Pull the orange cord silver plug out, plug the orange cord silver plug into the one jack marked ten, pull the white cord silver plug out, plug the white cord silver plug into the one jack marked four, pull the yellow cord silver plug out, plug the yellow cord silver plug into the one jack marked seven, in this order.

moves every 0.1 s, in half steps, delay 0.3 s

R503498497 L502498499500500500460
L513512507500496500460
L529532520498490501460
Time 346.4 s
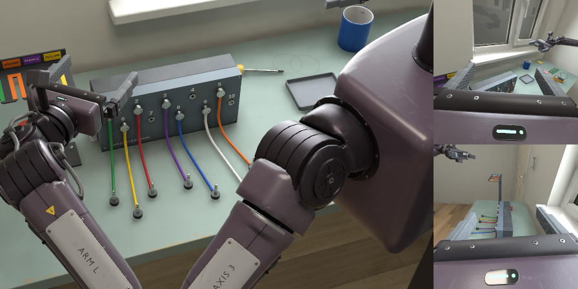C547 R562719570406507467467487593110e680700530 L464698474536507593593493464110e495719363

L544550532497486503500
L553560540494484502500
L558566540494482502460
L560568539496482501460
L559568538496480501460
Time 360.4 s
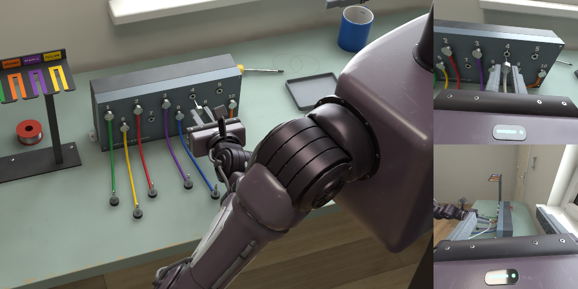C547 R562719570406507467467487593110e680700530 L504774529467526591594500535018e501744396

L494498515
L490498523
L487498528
L487498531
L487498531
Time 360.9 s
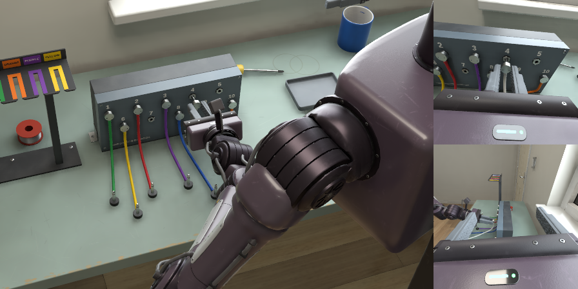C547 R562719570406507467467487593110e680700530 L503774533467526591594500535019e501745399

L487498526
hold
hold
L497498503
L501498494500500500513
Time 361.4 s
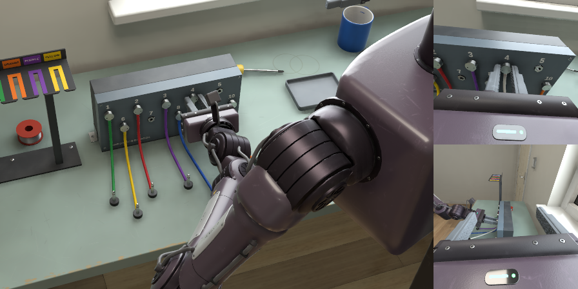C547 R562718569406507467467487593110e680700530 L501774538467526591594500535019e501746404

L501498494
L501498494
hold
hold
hold
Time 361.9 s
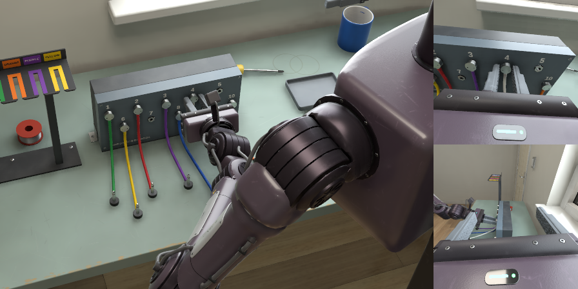C547 R562719571406507468467487593110e680700530 L501774538467526591594500534030e501745403

L500500497
hold
hold
L502500480
L499502460
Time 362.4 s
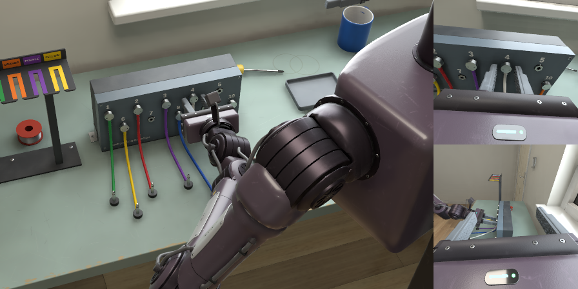C547 R562719570406507467467487593110e680700530 L502774538467526591594500534031e501745403

L477510439
L452518428
L432522434
L419526447
L410528462
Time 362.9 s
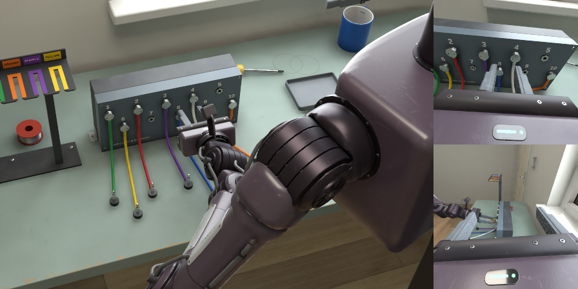C547 R562719570406507467467487593110e680700530 L498776528467526591594500534031e499743396

L410526475
L416520491
L430516505
L456508512
L482504509
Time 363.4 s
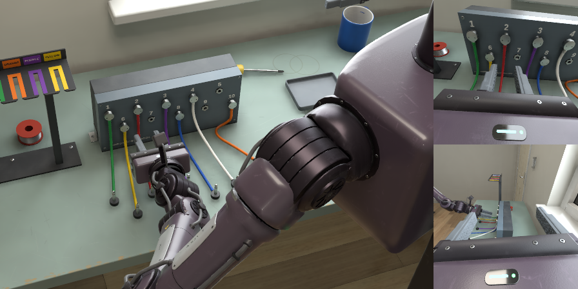C547 R562719570406507467467487593110e680700530 L475784517467526591594500534031e491733386

L495500504
hold
hold
hold
L498498510
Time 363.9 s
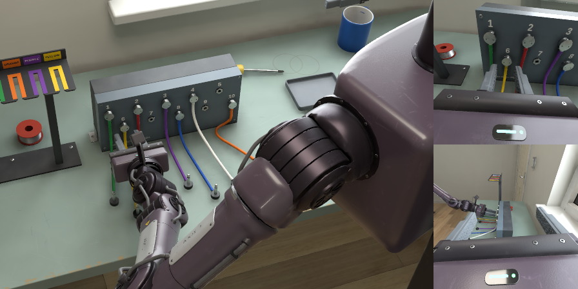C547 R562719570406507467467487593110e680700530 L467785520467526591594500534031e489733389

L494496521
L494496521
L494498515
hold
hold
L500498497500500500469
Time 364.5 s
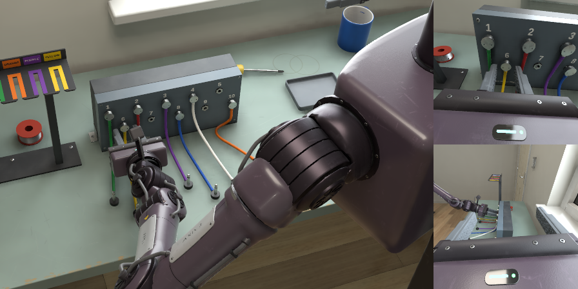C547 R562719570406507467467487593110e680700530 L466785523467526591594500534031e489734392

hold
hold
hold
hold
hold
hold
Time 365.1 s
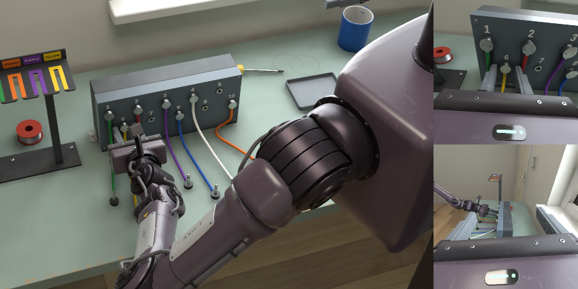C547 R562719570406507467467487593110e680700530 L465785524467526591594500534031e489734393

hold
L504498489
L506498479
L511498468
L514498460
L518500455
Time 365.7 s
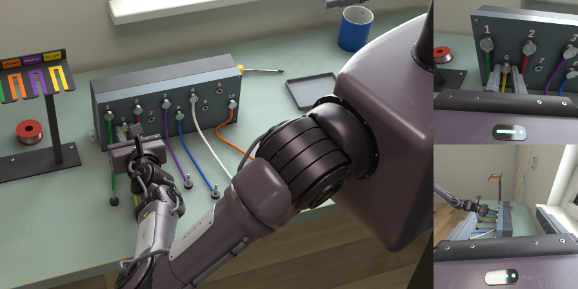C547 R562719571406507467467487593110e680700530 L465785524467526591594500534018e489734393

L519498454
L525490462
L536484474
L552488494
L560494514
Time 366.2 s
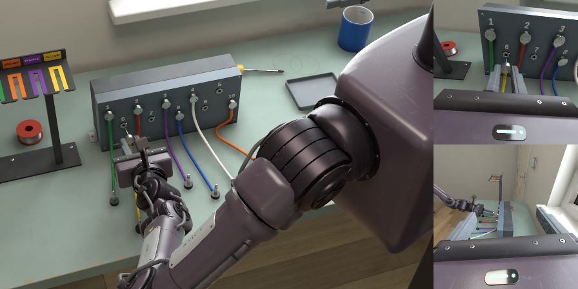C547 R562718569406507467467487593110e680700530 L469784514467526591594500535018e489731386

L549504530
L533512535
L513510526
L500506513
hold
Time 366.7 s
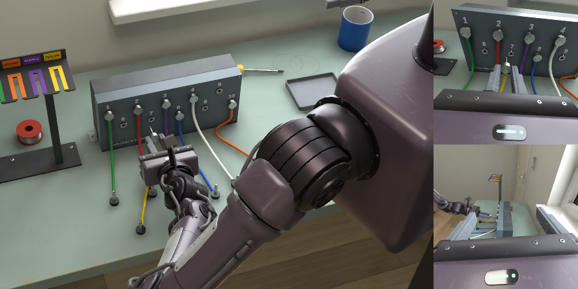C547 R562719570406507467467487593110e680700530 L483784518467526591594500534018e493736387

hold
hold
hold
hold
hold
hold
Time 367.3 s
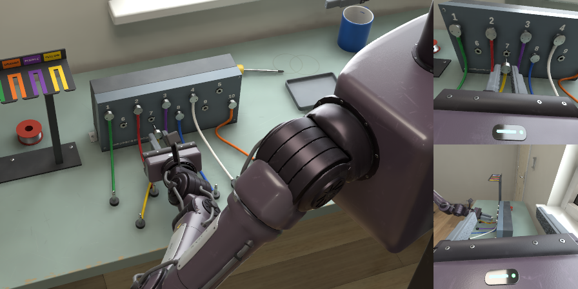C547 R562719570406507467467487593110e680700530 L483785520467526591594500534018e494737389

hold
hold
L498498504
L496498511
L494498512
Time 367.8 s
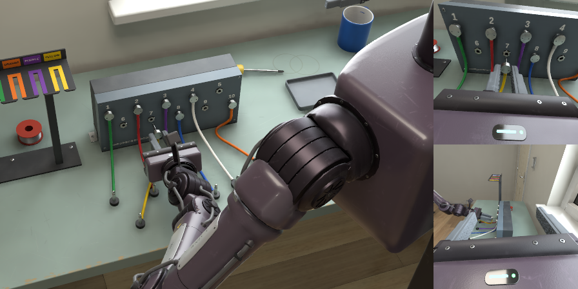C547 R562719570406507467467487593110e680700530 L483785520467526591594500534018e494737389

L494498512
L493500513
L493500516
L490498523
L489498527
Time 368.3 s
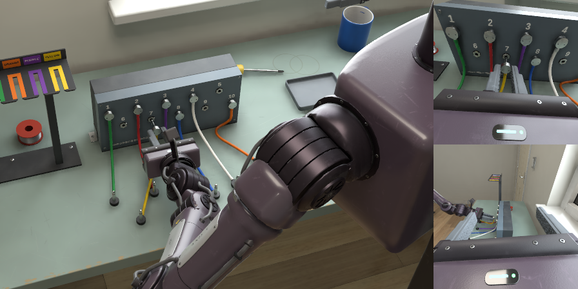C547 R562719570406507467467487593110e680700530 L482785523467526591594500534018e494738391

L487498531
L487498531
L488498527
hold
L494498512
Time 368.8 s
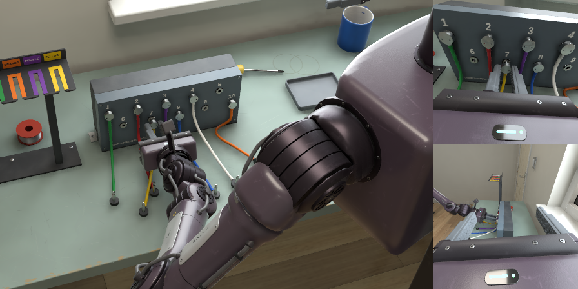C547 R562718569406507467467487593110e680700530 L480785528467527591594500534019e494739396

hold
L494498512
L498498504
L502498496503500500513
L502498493
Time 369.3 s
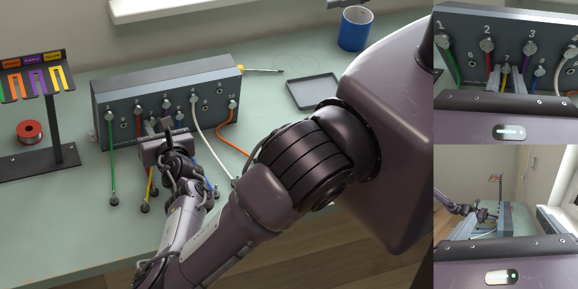C547 R562718569406507467467487593110e680700530 L480785530467527591594500534018e494740397

hold
L502498496
hold
hold
hold
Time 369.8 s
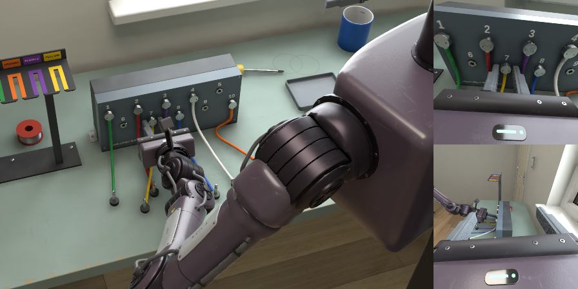C547 R562719571406507468467487593110e680700530 L480785530467526591594500534031e494740397

hold
L504498486
L512496470
L518492449
L523484436500500500500
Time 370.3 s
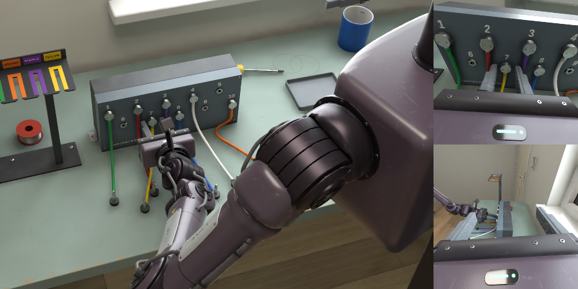C547 R562719570406507467467487593110e680700530 L480785530467526591594500534031e494740396

L524476432
L524468434
L519466444
L515466455
L512468464
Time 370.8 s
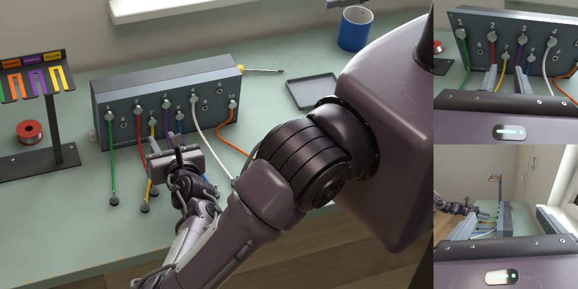C547 R562719570406507467467487593110e680700530 L486780512467526591594500534031e492732382

L510472474
L506484485
hold
L500498497
hold
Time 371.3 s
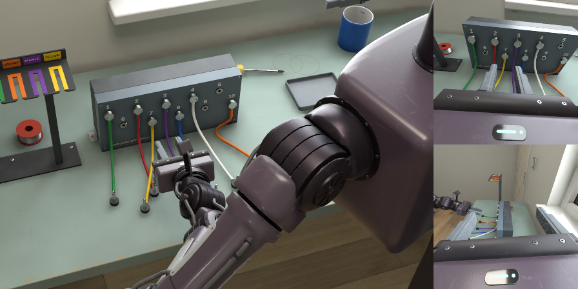C547 R562719570406507467467487593110e680700530 L489773504467526591594500534031e490726375

hold
hold
hold
hold
hold
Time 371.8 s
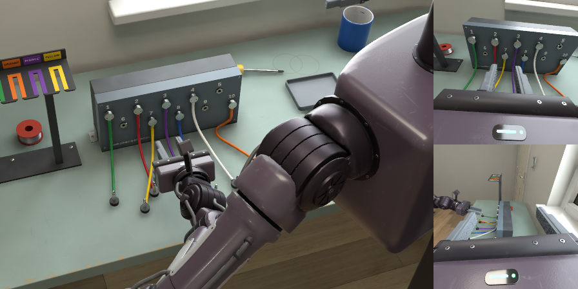C547 R562719570406507467467487593110e680700530 L489773504467526591594500534031e490725375

hold
hold
hold
hold
hold
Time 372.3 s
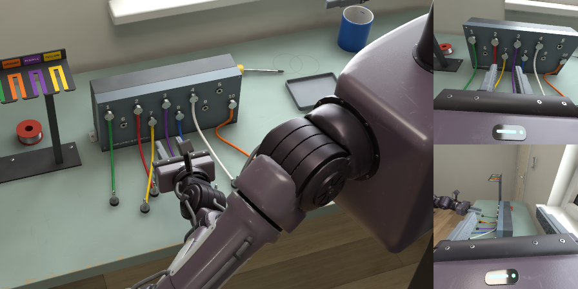C547 R562719570406507467467487593110e680700530 L489773504467526591594500534031e490725375

done
